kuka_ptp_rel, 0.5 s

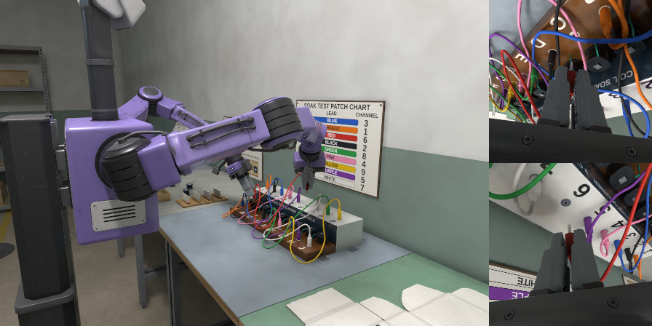R joints 108 17 64 68 -42 -59 -3, 658 -15 168, 27 40 -88, -86 51 -3, 10. L joints 128 46 38 111 -58 -38 -1, 539 157 113, 31 -39 -87, 82 57 3, 10. Torso joints 712. Base. Camera -32 -890 462, 45 87 -20, 89 -46 -1

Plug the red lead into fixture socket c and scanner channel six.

R: PTP_REL {A1 -3.13, A2 0.92, A3 -0.93, A4 0.81, A5 -2.12, A6 6.18, A7 -2.48}
R: GRIP(0.4)
L: PTP_REL {A1 -4.42, A2 0.24, A3 -1.12, A4 -0.72, A5 -4.22, A6 7.14, A7 -1.76}
L: GRIP(0.0)
